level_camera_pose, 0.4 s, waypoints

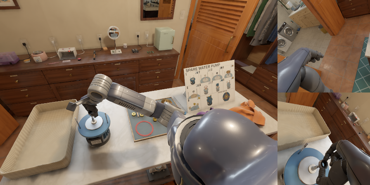R -225 467 411, 0 100 0, -75 0 66, 10, tips 17 29 107, 18 63 108, 7 44 66, -10 42 59, -21 41 53. L -558 344 -107, -1 100 0, 89 1 -45, 96, tips 15 12 123, 21 -106 124, 4 -106 125, -13 -107 122, -28 -104 102. Base. Head -43 40. Camera 660, 0 63 77, 100 0 0
R444617353500600500425500566010t500500500i500500500m500500500r500500500l500500500 L360586223499600500589501455096t500500500i500500500m500500500r500500500l500500500 B500500500 E500500

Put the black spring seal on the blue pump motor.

R444622352500600500425500566006t500501499i501496498
